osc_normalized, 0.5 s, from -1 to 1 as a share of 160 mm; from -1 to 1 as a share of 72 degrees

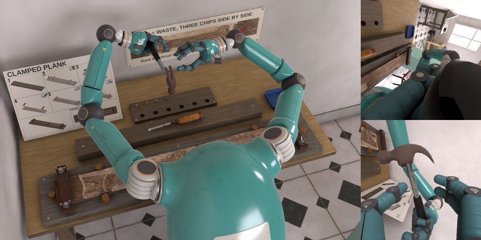R 453 -1 358, -19 98 -6, -2 6 100, 44, tips 0 -31 145, 12 29 146, -12 30 147. L 575 19 318, -16 -90 -41, 15 -43 89, 0, tips 0 2 139, 12 34 63, -12 33 63. Base. Camera -617 343 1376, 61 -20 -77, -30 -95 0

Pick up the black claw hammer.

[0.005, -0.098, -0.278, -0.235, -0.076, 0.212, 0.31, 0.000, 0.000, 0.000, 0.000, 0.000, 0.000, 0.000, 0.000, 0.000, -0.042, 0.354, -0.034, 0.013, 0.020, 0.209, 1.00, 0.000, 0.000, 0.000, 0.000, 0.000, 0.000, 0.000, 0.000, 0.000, 0.000, 0.000, 0.000]
